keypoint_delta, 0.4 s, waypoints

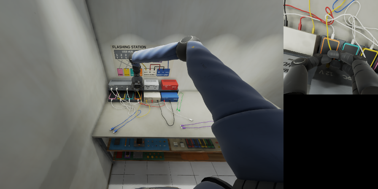R -47 627 809, 0 100 -3, -98 0 -18, 0, tips 0 -9 159, 15 1 158, -15 10 161. Base. Camera 754, 0 65 76, 100 0 0

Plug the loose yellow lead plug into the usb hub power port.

R503500502506499500497499498t500509494i500496497m500490494 B500500500
